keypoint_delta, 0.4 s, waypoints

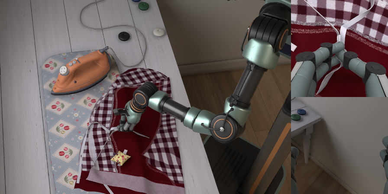R 516 1392 1704, -54 43 72, 63 -35 69, 126, tips 0 -75 146, 12 74 147, -12 74 147. L 33 1578 1051, -32 95 3, -24 -11 96, 0, tips 0 3 145, 12 0 146, -12 -3 147. Camera 1650, 6 79 60, 100 -8 0

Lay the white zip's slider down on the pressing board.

R500500500 L463503541492495510507502518t500471480i500522487m500524485
